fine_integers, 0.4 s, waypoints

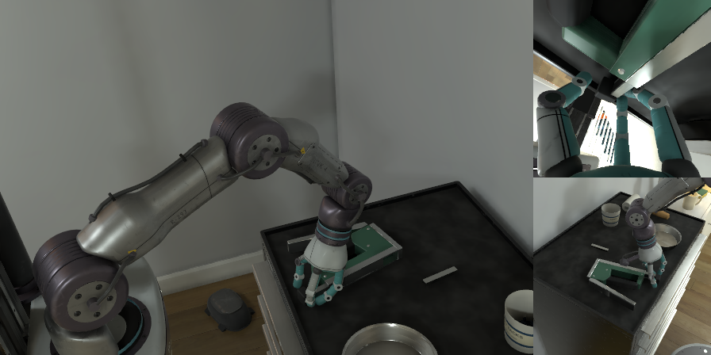R 406 108 20, -35 -11 -93, 33 -95 -1, 32, tips 0 -48 123, 9 5 123, -8 5 123. Camera 214 -641 837, 15 81 -57, 96 -25 -11
40567,10818,2035,29966,5059,-5669,3172,0,-4808,12345,878,507,12329,-819,473,12323

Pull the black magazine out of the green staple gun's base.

40521,10606,5235,30346,4981,-4294,3134,0,-4708,12345,845,503,12327,-790,498,12325
